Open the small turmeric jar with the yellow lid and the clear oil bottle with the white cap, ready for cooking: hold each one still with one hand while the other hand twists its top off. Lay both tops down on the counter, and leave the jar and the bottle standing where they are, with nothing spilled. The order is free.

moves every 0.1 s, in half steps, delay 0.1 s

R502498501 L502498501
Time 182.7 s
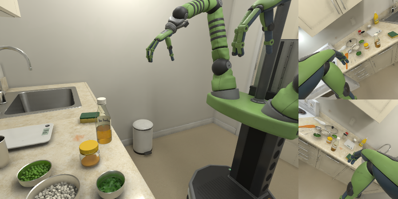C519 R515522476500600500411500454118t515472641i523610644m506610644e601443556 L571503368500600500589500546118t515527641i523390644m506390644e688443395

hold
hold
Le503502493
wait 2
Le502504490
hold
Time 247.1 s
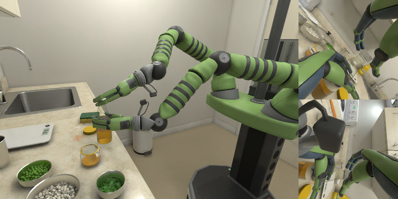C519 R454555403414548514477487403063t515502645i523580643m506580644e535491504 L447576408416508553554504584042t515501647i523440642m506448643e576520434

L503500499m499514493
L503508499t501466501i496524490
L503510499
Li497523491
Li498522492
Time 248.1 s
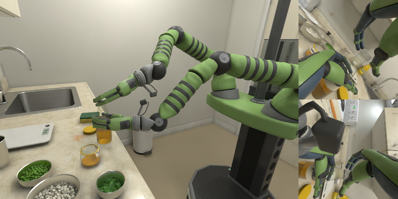C519 R454555403414548514477487403062t515502645i523579643m506580644e535491504 L447576408416508553554504584033t516492650i524441641m506448642e576520434

R492496498t500504500i500496500 Lm500513495
R490498498t500505500i500496500m500495500
R496498500t500505500i500496500m500496500
Rt500505500i500496500m500496500
Rt500505500i500496500m500496500 Li495522492
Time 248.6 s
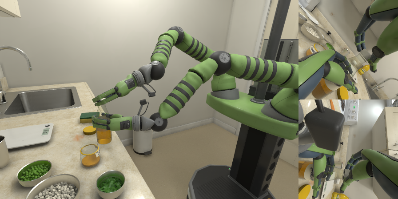C519 R452555403414548514477487403047t515511646i523573643m506572643e535491503 L447576408416509553554503584033t516492650i524441641m507448643e576520434

Rt500505500i500496500m500496500
Rt499500500i500496500m500496500
Ri500496500m500496500 Lt498473500i497522493m499512495
Rt500509501i500496499m500498499
Rt501531500i499486496m500494498
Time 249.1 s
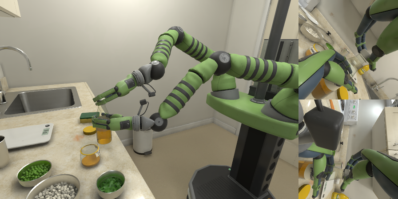C519 R452555403414548514477487403038t515514647i523568644m506567644e535491503 L447576408416509553554504584032t516491650i523440642m507448643e576520434

Rt503549495i497476491m499488495
Rt503550493i497472489m499485494
Rt503547492i497468487m500481493
Rm500481492
Rt502543491
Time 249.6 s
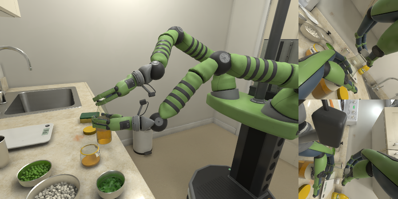C519 R452555403413548513478486403026t516527649i525569644m506567644e534491504 L447576407416509554554503584032t516491650i524440642m507448643e576520434

hold
Li496521493m499511496
hold
hold
hold
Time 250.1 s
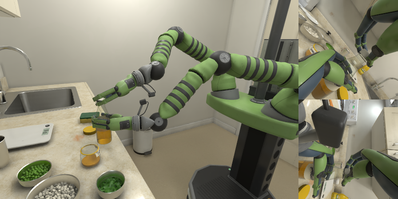C519 R452555403413548513478486404027t516526648i525569644m505567644e534492504 L447576407416509554554504584032t516491650i522440642m506448643e576520434

R502498501503490499500
R501498503503478499500
R499498506503462499500 L504510502
R498500508503452499500 Lt498473499i498521494m499511496
R498500510503444499500i494467486m501483493e468530589
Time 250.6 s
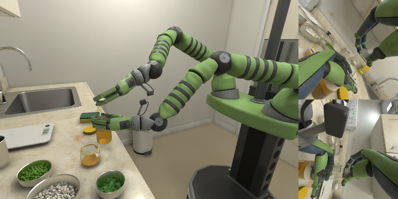C519 R452555403412548499493486401026t517527648i525570645m505566644e533491511 L447576407416509553554504584034t516492650i523439643m506447644e576520434

R497502512503440499500e462550597
R495502511503436499500i495465484e461564594 Lt499472500i497523492m500511495
R493500510501434498500e469564578
R494500508501434498500e478552554
R495498506501434498500e486536526
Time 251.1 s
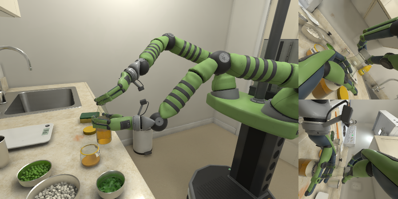C519 R450555403419548466532487406022t518532648i519572645m505567645e526501528 L447576407415509552552504585038t515495649i524438643m506446644e576520435

R494498504500432500500t499538492i500465486e493522497
R494498504498432499500e495516472
R494498504498434499500t498537491i500463484e495516447
R492498503498436499500e496526428
R491498505500442500500 Li496522493m499511497
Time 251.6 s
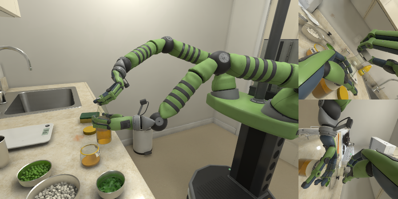C519 R449555402442548434569486429022t515532648i523571645m506566645e525505523 L447576408415508552553504585037t515495649i524439643m506446644e576520435

R491498505502446501500e495554405
R494498504502454501500e499564405
R497498503504462502500
R501498503503476503500
hold
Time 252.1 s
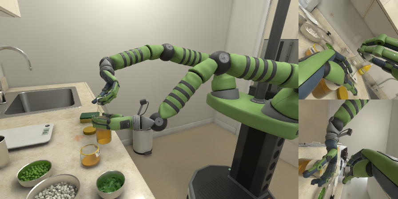C519 R449555401465547419587485453022t515532648i523571645m506567645e524517506 L447576408416508553554504584038t515495649i524438643m506446645e576520435

hold
R503498503504498502500
R503498503
hold
hold
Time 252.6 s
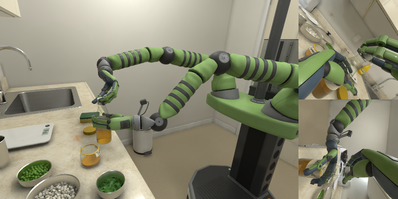C519 R449555402467547418588485455022t515532648i523572645m506567645e524519504 L447576408416508553554505584038t514495649i524438643m506446645e576520435

Re503494493
Re506488487
Lt501471500i496523492
Re509484480
L502510495
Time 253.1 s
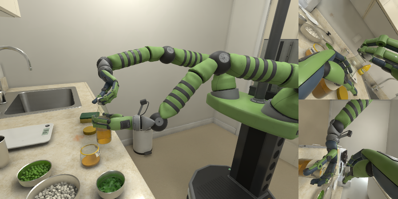C519 R449555402467547418588485455022t515532648i523572645m506567645e525517503 L447576408416508553553505584040t514497648i524438643m506446645e576520435

Re512484475
Lt502470501m500511495
Re512488475
Re511490476
Rt500519497i498480494m500491496
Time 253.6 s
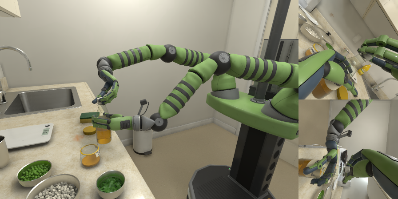C519 R449555401467547418588485455022t515532648i523572645m506567645e527515499 L447576408416508553553505584041t515498647i524438643m507446644e576520435

Rt500499500i500499500m499500500e508494482
Ri500501500m500501500
Rt500500501i500501500m500501500
Rt500501500i500501499m500501499
Rt500499500i500501499m500502499
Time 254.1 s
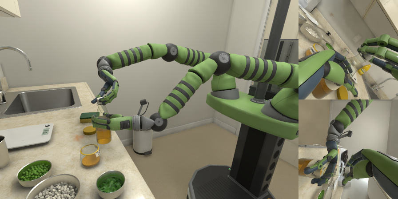C519 R449555402466548419588487455029t515528649i523575646m506570646e528514496 L447576408416508553554504584041t515498648i524438643m507446644e576520435

Rt500485499i500506499m500507499
Rt500474497i500511498m501512498
Rt500476497m501512498
Rt500489498i500502499m500505499 Lm499510497
Ri500496500m500497500
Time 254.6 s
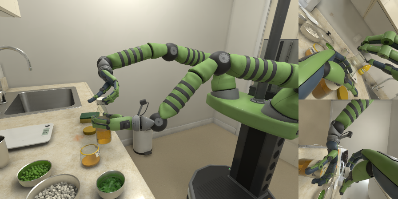C519 R449555402466548419588487455067t515503646i523586643m506584643e528513497 L447576408416509553554504584041t515498648i524438643m506446645e576520434

Rt500502500i500494500m500494500
Ri500494500m500495500
Ri500495500
R503496499
hold
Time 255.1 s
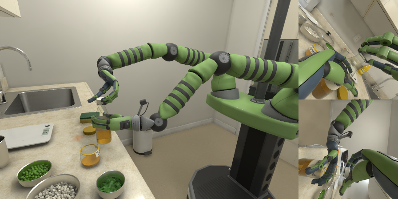C519 R449555402466548419588487455058t515505646i523578644m506577643e528513497 L447576408416508553554504584041t515498648i524438643m506445645e576520434

R503496499502504501500
R507498499503512499500
R510498498505522498500
R512498497506532496500
R515496496509542495500
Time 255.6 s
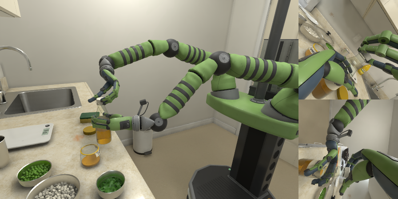C519 R449555402459550424584487447058t515505646i523577644m506577643e530504498 L447576408416509553554504584041t515498648i524438643m506445645e576520434

R518494495511552494500
R519492491514564493500
R521492488516576490500
R521492483517586486500
R519492482516594483500
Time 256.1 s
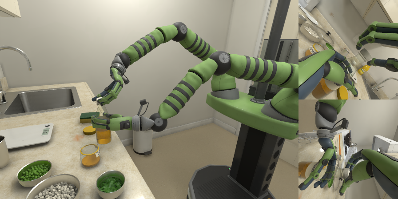C519 R450554401434558452552489415057t515505646i523577644m506577643e541482500 L447576408416508553554504584041t515498648i524438643m506445645e576520434

R517494481515590482500
R514494484511578485500
R508494486508564488500e520496465
R504494486508558488500e512508464
R501496487506562487500e511518452
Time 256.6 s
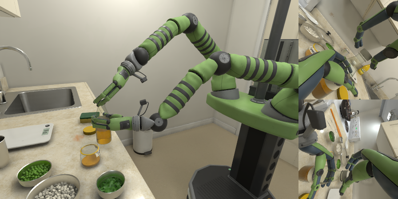C519 R451554401427568495500494400057t515505646i523577644m506577643e550476493 L447576408416508553554504584041t515498648i524438643m506445645e576520434

R500496485505566485500e514526436
R500496485505566485500e513536429
R498494486502562486500e507544431
R499494488501556487500e503550435
R501496489500546491500
